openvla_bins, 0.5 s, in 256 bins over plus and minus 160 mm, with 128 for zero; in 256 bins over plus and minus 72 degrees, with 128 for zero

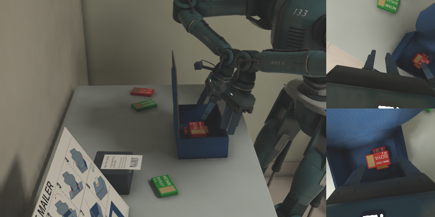R 135 1 1650, -43 80 42, -2 -47 88, 96. L 191 57 1406, -23 90 36, -37 -42 83, 29. Base. Camera 850, -1 -89 -45

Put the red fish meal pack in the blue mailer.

105 80 207 126 140 120 199 128 128 128 128 128 128 66 128 128 128
